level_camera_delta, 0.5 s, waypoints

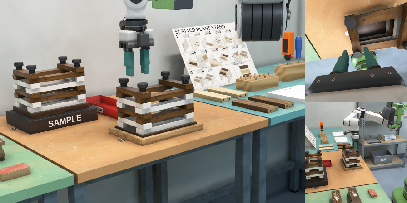R -53 265 1508, 0 100 0, 79 0 61, 44. Base. Camera 1280, -1 23 97, 100 3 0

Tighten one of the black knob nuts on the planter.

R484501520500372500500 B500500500
